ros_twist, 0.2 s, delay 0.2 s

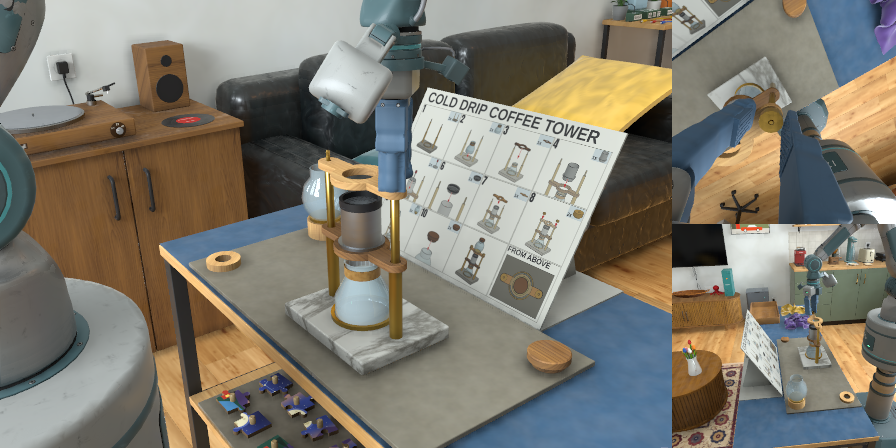R 494 13 259, -6 -6 -100, -69 -72 8, 35. Base. Camera 44 -644 542, 45 80 -39, 86 -50 -4

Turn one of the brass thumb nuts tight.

twist: {linear: {x: -0.001, y: -0.002, z: -0.002}, angular: {x: -0.01, y: -0.03, z: 0.21}}
gripper: {position: 0.021}
cmd_vel: {linear: {x: 0.000, y: 0.000}, angular: {z: 0.00}}
